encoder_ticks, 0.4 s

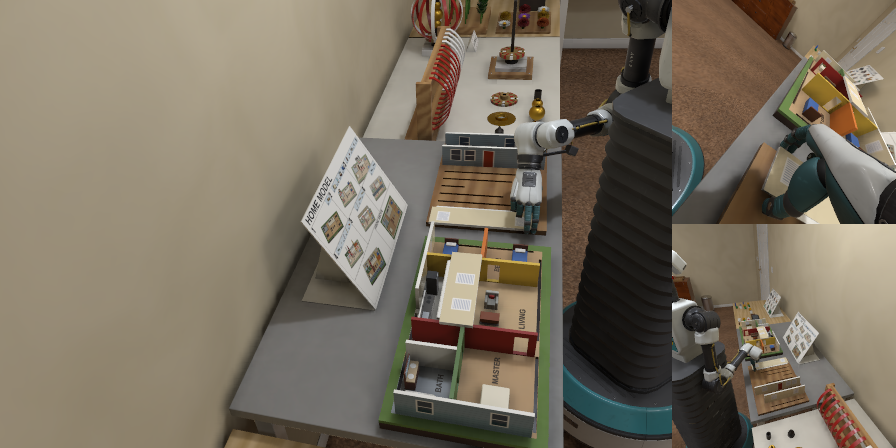R joints -16 6 118 30 -75 -43, 319 -176 30, 0 0 -100, 70 71 0, 74, tips 15 1 125, 24 90 126, 6 91 125, -10 40 66, -22 39 59. Torso joints 449. Base. Camera 1281 719 1078, -32 -71 -62, -87 49 -12
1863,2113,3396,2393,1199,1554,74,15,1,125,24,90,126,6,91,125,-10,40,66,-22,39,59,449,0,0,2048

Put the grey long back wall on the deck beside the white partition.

1864,2110,3393,2392,1200,1552,52,16,17,124,23,83,126,6,82,124,-10,40,63,-21,40,56,449,0,0,2048
